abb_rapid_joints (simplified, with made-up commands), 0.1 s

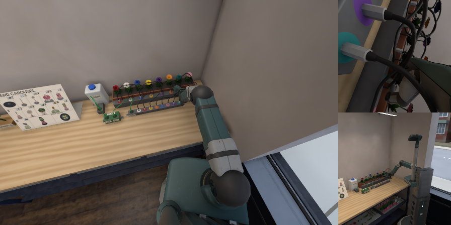R joints -18 77 70 -36 -67, 798 213 85, 80 -33 -51, 41 91 6, 13, tips 17 27 106, 17 67 107, 6 43 74. Torso joints 775. Base. Head 10 57. Camera 7 184 894, 53 9 -84, 17 -99 0
MoveAbsJ [-18.0,77.5,69.8,-35.5,-67.5], v10, fine, tool0;
g_MoveTo 12.8;
Set_thumb [17.4,27.2,106.3];
Set_index [17.3,66.8,107.2];
Set_middle [6.0,43.3,74.2];
Set_torso [775.1];
Set_base [0.0,0.0,0.0];
Set_head [9.8,57.2];

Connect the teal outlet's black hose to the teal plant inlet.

MoveAbsJ [-17.8,77.1,69.6,-34.9,-68.0], v30, fine, tool0;
g_MoveTo 9.0;
Set_thumb [17.4,32.2,106.3];
Set_index [17.3,64.8,108.2];
Set_middle [5.9,43.5,74.2];
